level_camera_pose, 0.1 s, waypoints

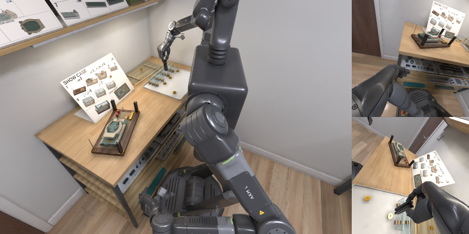R -75 588 1178, 0 100 0, -77 0 -63, 2, tips 10 34 123, 20 59 126, 7 44 65, -9 41 59, -20 38 55. L -69 750 307, 32 66 68, 95 -21 -24, 96, tips 15 12 123, 21 -106 124, 4 -106 125, -13 -107 122, -28 -104 102. Base. Camera 804, 0 70 71, 100 -1 0
R481647545500600500423500437002t500500500i500500500m500500500r500500500l500500500 L483687327532566568595479476096t500500500i500500500m500500500r500500500l500500500 B500500500

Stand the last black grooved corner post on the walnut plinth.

R479647530499600499439499421000t506518494i499481493m500500501r500500499l501500500
